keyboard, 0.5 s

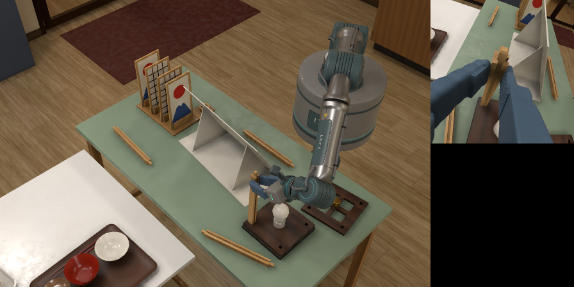R 129 1211 1022, -55 54 63, 75 -1 66, 19. Base. Camera 1467, 0 71 70, 100 1 0

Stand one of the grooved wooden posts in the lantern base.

> f11 x10
